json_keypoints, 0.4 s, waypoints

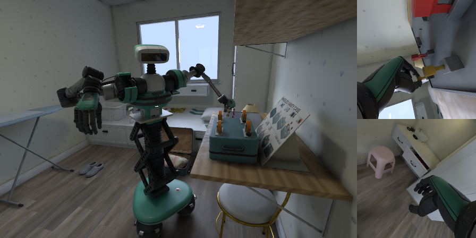R 423 -490 1116, 1 1 -100, 82 -57 0, 42, tips 15 18 125, 21 75 125, 4 76 125, -12 76 122, -28 78 109. L 155 749 919, -63 52 -57, -63 -78 -2, 1, tips 15 -34 124, 16 -58 126, 6 -44 71, -9 -40 62, -21 -39 56. Base. Camera 1103 -626 1336, -75 59 -30, 63 78 -4
{"right": {"points": [421.8, -490.8, 1236.3, 397.2, -472.2, 1116.3, 448.2, -507.6, 1116.4], "thumb": [15.0, 18.3, 124.5], "index": [21.0, 74.8, 124.8], "middle": [4.1, 75.8, 125.0], "ring": [-12.4, 76.3, 121.8], "little": [-27.6, 77.8, 109.1]}, "left": {"points": [231.1, 686.3, 987.9, 148.5, 741.0, 919.3, 161.9, 757.5, 919.7], "thumb": [15.0, -34.5, 124.3], "index": [15.8, -57.7, 125.6], "middle": [6.4, -43.7, 70.8], "ring": [-9.4, -40.2, 61.7], "little": [-20.7, -39.0, 55.8]}, "base": [0.0, 0.0, 0.000]}

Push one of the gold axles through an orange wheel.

{"right": {"points": [421.7, -490.9, 1236.4, 397.1, -472.2, 1116.3, 448.2, -507.6, 1116.4], "thumb": [15.0, 18.7, 123.8], "index": [21.0, 75.0, 124.8], "middle": [4.1, 75.9, 125.0], "ring": [-12.5, 76.5, 121.7], "little": [-27.5, 77.6, 109.1]}, "left": {"points": [231.3, 686.3, 990.6, 149.1, 741.5, 922.0, 161.6, 757.0, 922.3], "thumb": [16.1, -49.0, 119.6], "index": [17.7, -44.1, 120.8], "middle": [6.4, -43.8, 65.9], "ring": [-10.4, -40.2, 57.3], "little": [-20.7, -39.5, 52.5]}}
